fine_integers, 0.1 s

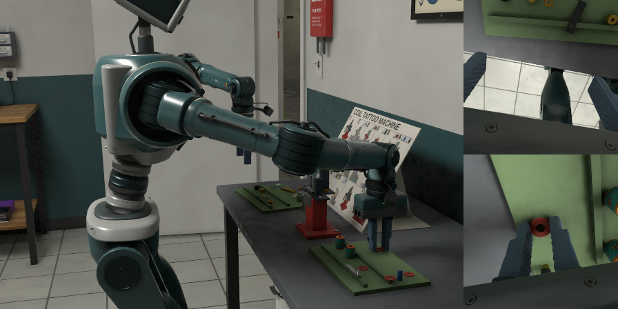R 525 -260 877, 0 0 -100, -100 -5 0, 20. L 314 252 990, -1 0 -100, -1 -100 0, 110. Base. Camera -25 -1442 1379, 17 96 -22, 98 -18 -3
52489,-25963,87741,22737,-21610,27,2041,31419,25160,98951,31399,-149,-125,11000,0,0,0

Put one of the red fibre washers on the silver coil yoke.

51705,-23939,91362,22793,-21573,39,1770,31401,25148,98983,31397,-147,-119,11000,-5,0,-1
